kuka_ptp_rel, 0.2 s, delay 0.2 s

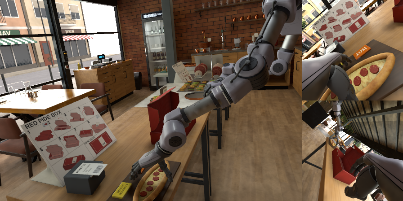R joints 10 -2 83 66 -74 -93, 497 -47 925, 30 48 -82, 9 84 53, 40, tips 15 20 124, 23 74 125, 5 74 125, -11 40 66, -27 37 59. L joints 0 46 49 72 -28 -28, 354 695 833, 1 0 -100, -95 -30 -1, 96, tips 15 22 118, 27 -115 119, 5 -116 120, -17 -116 116, -42 -111 97. Torso joints 616. Base. Camera -157 1206 1339, 66 -70 -27, -75 -65 -11

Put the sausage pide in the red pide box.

R: PTP_REL {A1 0.05, A2 0.03, A3 -0.03, A4 0.02, A5 0.00, A6 0.00}
R: GRIP(39.9)
L: PTP_REL {A1 0.03, A2 -0.03, A3 0.02, A4 -0.08, A5 0.00, A6 0.07}
L: SET_index({index_x 0.1, index_y 1.6, index_z 0.2})
L: SET_middle({middle_x 0.0, middle_y 1.8, middle_z 0.5})
L: SET_ring({ring_x 0.2, ring_y 1.0, ring_z 0.5})
